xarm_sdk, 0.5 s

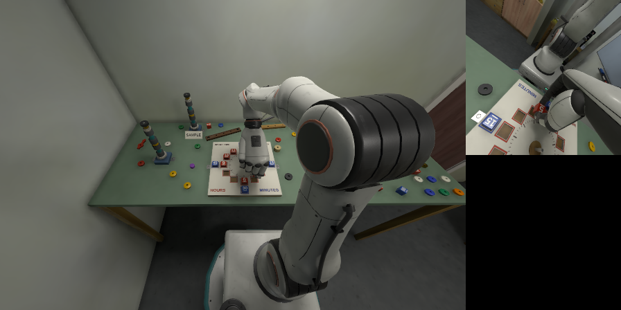R 390 56 859, 0 0 -100, -100 -6 0, 9, tips 22 45 176, 22 86 178, 9 63 89, -15 60 80, -31 60 72. Base. Head 0 50. Camera 18 157 1410, 64 0 -77, 0 -100 0
arm.set_servo_cartesian([389.8, 56.4, 859.5, 180.0, 0.1, -86.6])
arm.set_gripper_position(54)
arm.move_thumb(21.8, 44.5, 176.1)
arm.move_index(22.3, 86.3, 177.6)
arm.move_middle(9.4, 62.8, 89.1)
arm.move_ring(-14.6, 60.2, 79.5)
arm.move_little(-31.4, 59.8, 72.3)
base.move(0.0, 0.0, 0.0)
head.move(0.0, 50.0)

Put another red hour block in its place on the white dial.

arm.set_servo_cartesian([384.8, 57.0, 838.1, 179.8, 0.3, -89.8])
arm.set_gripper_position(0)
arm.move_thumb(23.3, 58.2, 172.2)
arm.move_index(24.0, 73.8, 173.8)
arm.move_middle(9.3, 62.8, 89.0)
arm.move_ring(-14.9, 60.6, 79.4)
arm.move_little(-30.8, 59.7, 72.2)
base.move(0.0, -0.1, 0.0)
head.move(0.1, 50.1)
